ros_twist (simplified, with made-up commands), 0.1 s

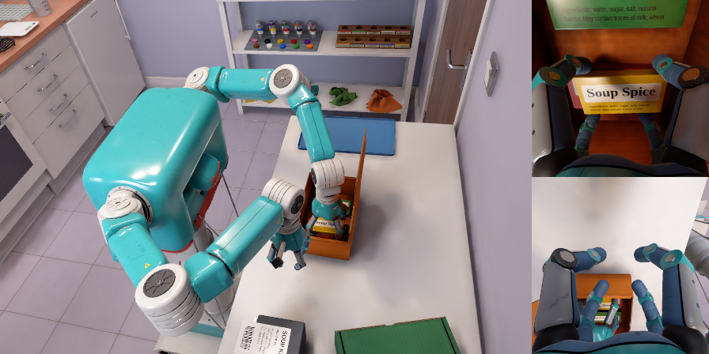R 425 -220 137, 1 0 -100, -69 73 0, 45, tips 0 -29 123, 29 0 123, 0 29 123, -29 0 123. L 485 -35 32, -1 0 -100, 73 69 -1, 85, tips 0 52 123, 48 0 123, 0 -46 123, -42 0 122. Base. Camera 592 -751 973, -25 66 -71, 96 24 -11

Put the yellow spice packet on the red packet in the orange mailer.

right_twist: {linear: {x: 0.000, y: 0.000, z: 0.000}, angular: {x: 0.00, y: 0.00, z: 0.00}}
right_gripper: {position: 0.045}
right_thumb: {thumb_x: 0.000, thumb_y: 0.000, thumb_z: 0.000}
right_index: {index_x: 0.000, index_y: 0.000, index_z: 0.000}
right_middle: {middle_x: 0.000, middle_y: 0.000, middle_z: 0.000}
right_ring: {ring_x: 0.000, ring_y: 0.000, ring_z: 0.000}
left_twist: {linear: {x: 0.000, y: 0.000, z: 0.000}, angular: {x: 0.00, y: 0.00, z: 0.00}}
left_gripper: {position: 0.093}
left_thumb: {thumb_x: 0.000, thumb_y: -0.022, thumb_z: 0.001}
left_index: {index_x: 0.000, index_y: 0.000, index_z: 0.000}
left_middle: {middle_x: 0.000, middle_y: 0.009, middle_z: 0.001}
left_ring: {ring_x: -0.022, ring_y: 0.000, ring_z: 0.000}
cmd_vel: {linear: {x: 0.000, y: 0.000}, angular: {z: 0.00}}
